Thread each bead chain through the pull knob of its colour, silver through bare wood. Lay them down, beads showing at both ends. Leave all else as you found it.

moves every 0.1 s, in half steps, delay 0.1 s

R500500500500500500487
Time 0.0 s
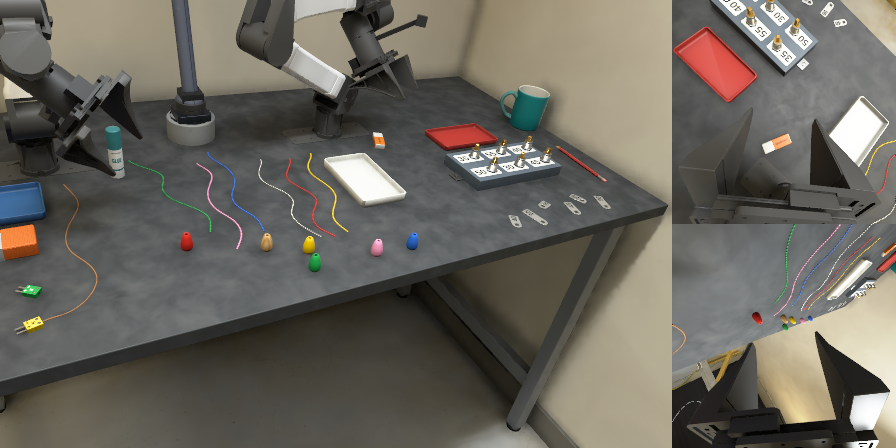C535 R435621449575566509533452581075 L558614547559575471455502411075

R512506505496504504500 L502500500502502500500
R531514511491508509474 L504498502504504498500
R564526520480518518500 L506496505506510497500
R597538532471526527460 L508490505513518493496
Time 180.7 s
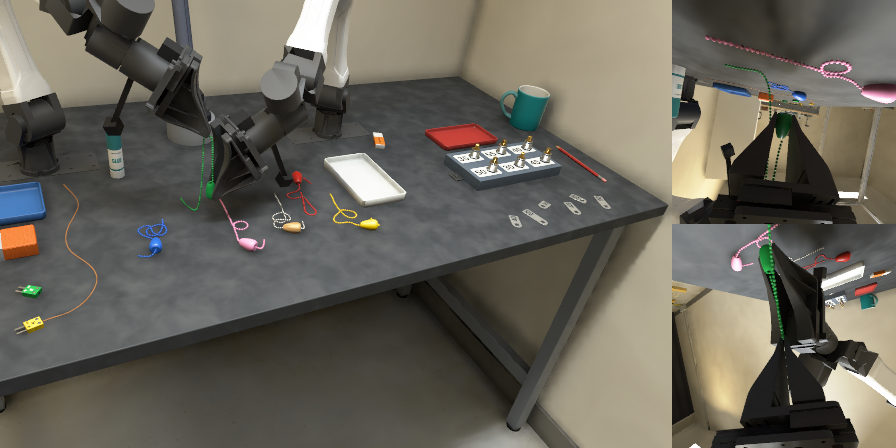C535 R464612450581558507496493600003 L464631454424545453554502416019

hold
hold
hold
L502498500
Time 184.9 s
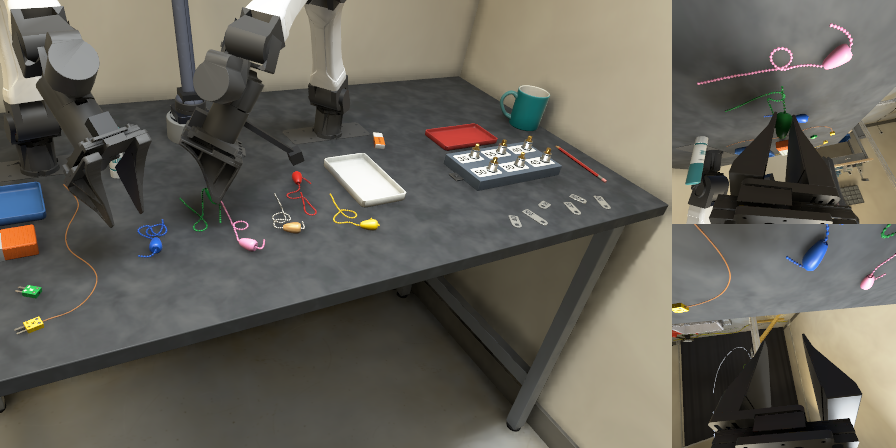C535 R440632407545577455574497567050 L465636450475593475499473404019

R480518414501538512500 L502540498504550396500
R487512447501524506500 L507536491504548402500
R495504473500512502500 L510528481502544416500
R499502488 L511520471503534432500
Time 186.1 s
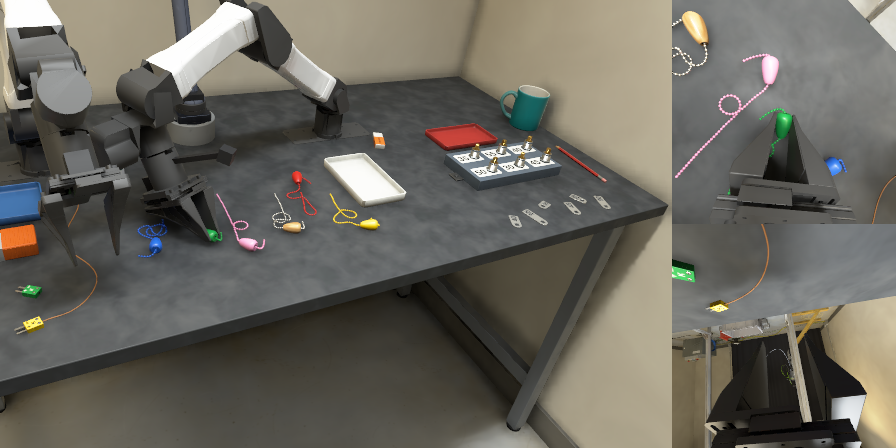C535 R438634398534579449583500556050 L467646439537589473450495414019

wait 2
L504502498
L504504498502500496500
L504508500
L504506500502500496500
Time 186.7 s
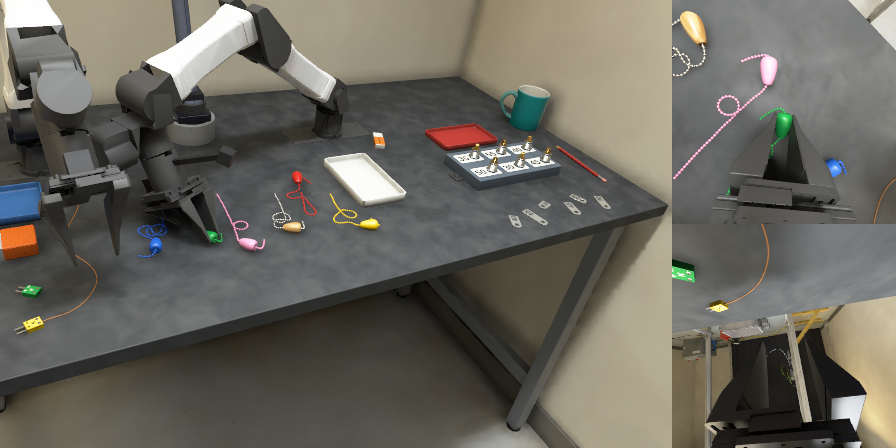C535 R438634397534579449583500556050 L468647439537589474450496413019

hold
hold
L504504500500500498518
hold
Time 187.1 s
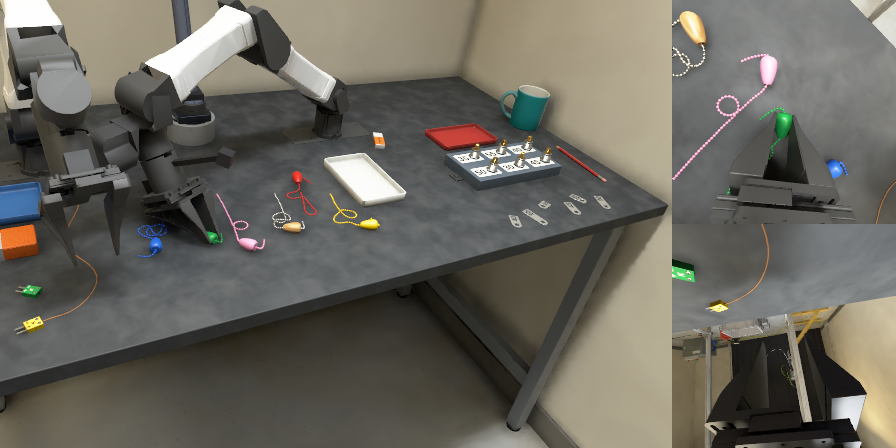C535 R438634397534579449583500556050 L468647439537589474450496413025

hold
hold
L502500498
L500492500
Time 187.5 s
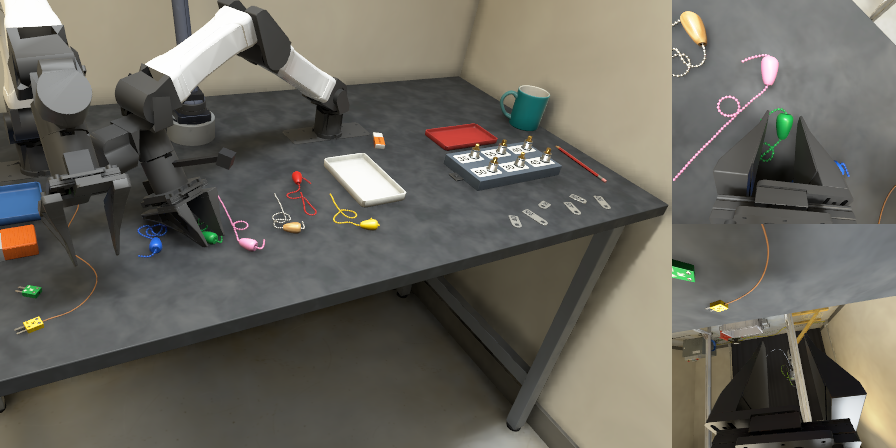C535 R438634397534579449583500556050 L468647439538589475450496413037

L498480502
L499462506
L505444513498492504500
L522434526486468523500
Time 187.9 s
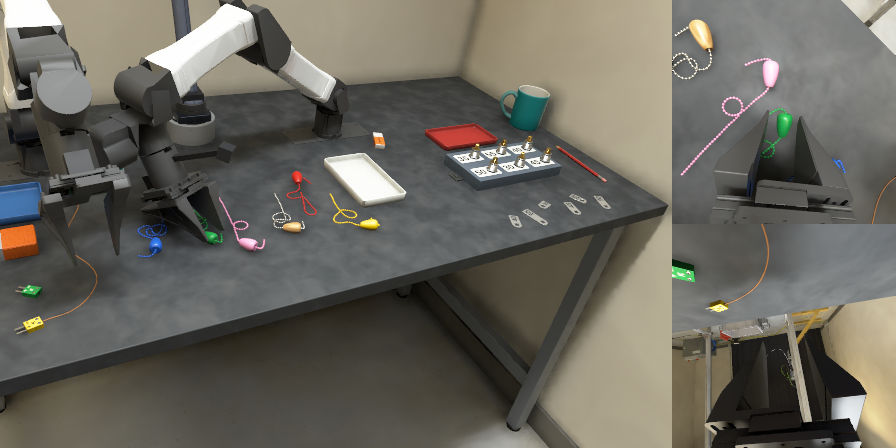C535 R438634397534579449583500556050 L468640440537589475453495412037

L542438542473438546500
L561448554466418561500
L573460559465410567500
L576464566463408571500
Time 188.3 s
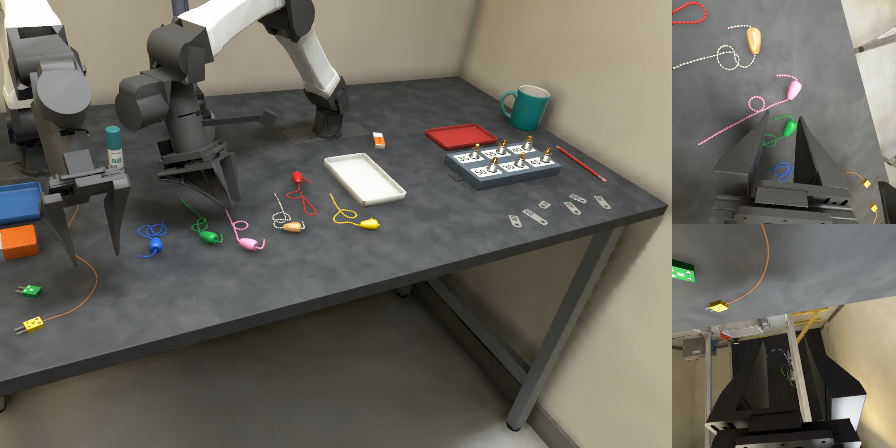C535 R438634397534579449583500556050 L479631449519594470501470405037

L578468570463408571504
L581464572463408571500
L583462572463408571503
L584462568463412569500
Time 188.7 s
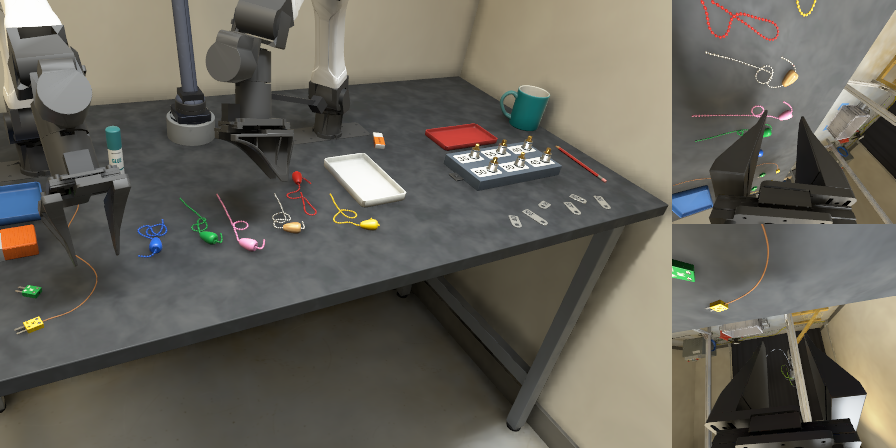C535 R438634397534579449583500556050 L494624461500588453568466435044

L584464562464416565503
L575466556468426559500
L564470548471436551503
L546476539476450542500
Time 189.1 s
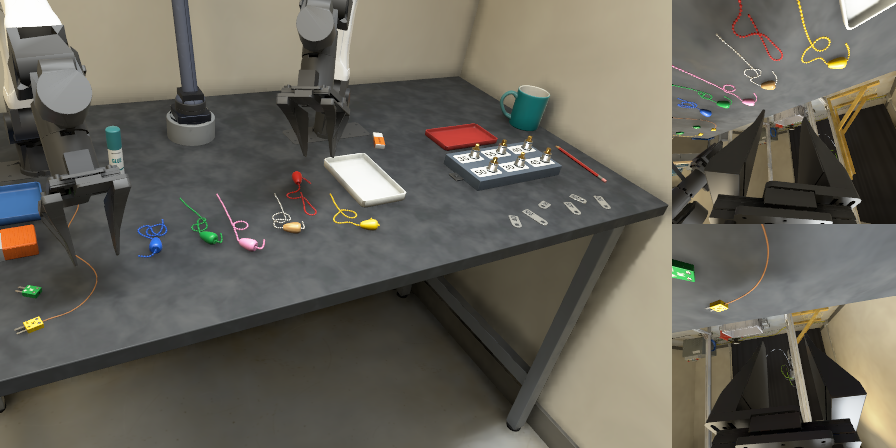C535 R438634397534579449583500556050 L511617473497574433599493487050

L535482530483460532500
L522488518488474521500
L513494509493486511500
L506496503495494506500
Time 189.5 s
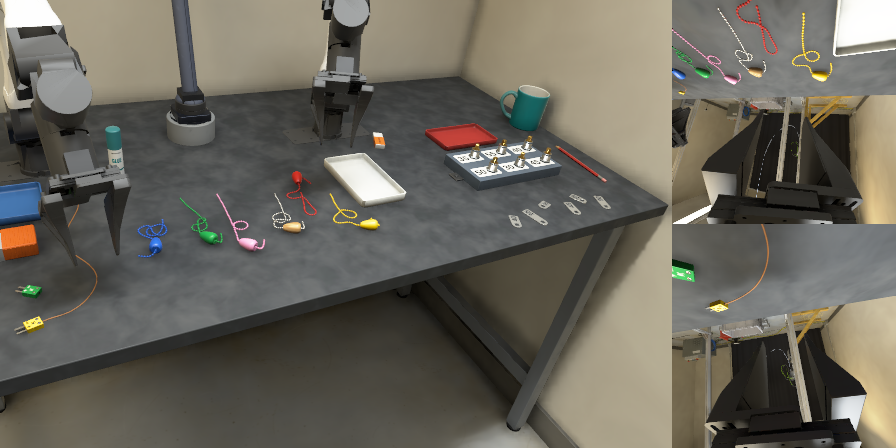C535 R438634397534579449583500556050 L515615477499569428600505503050

hold
hold
hold
hold
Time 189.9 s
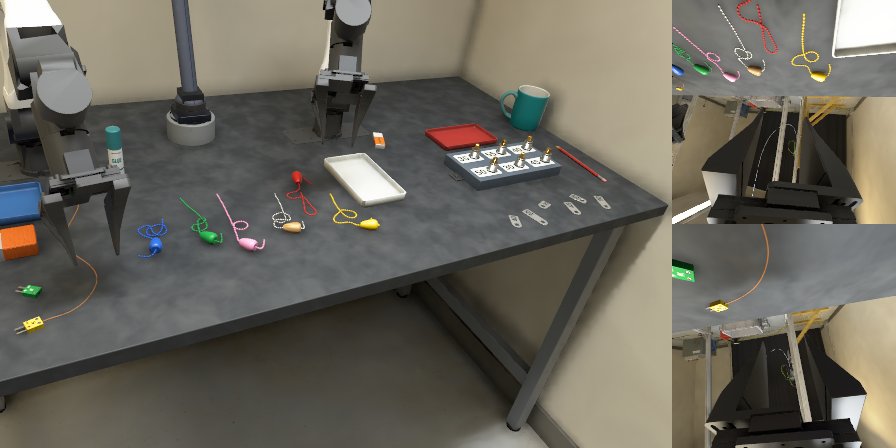C535 R438634397534579449583500556050 L515615477499569428600505504050

hold
hold
hold
hold
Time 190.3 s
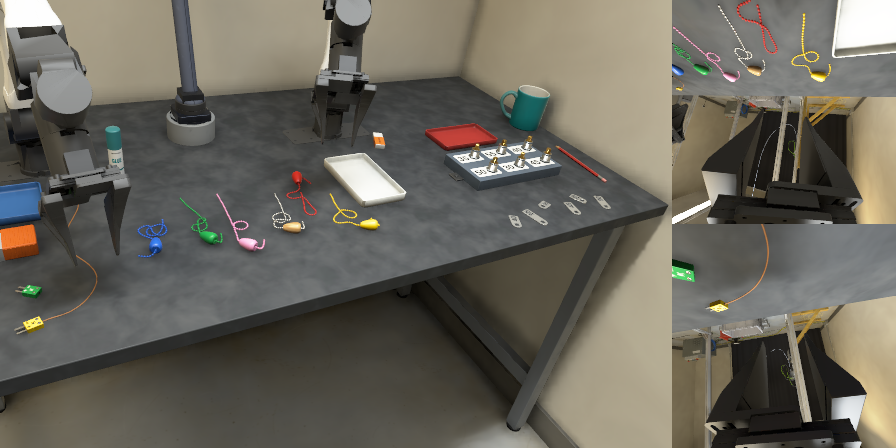C535 R438634397534579449583500556050 L515615477499569428600505504050

done
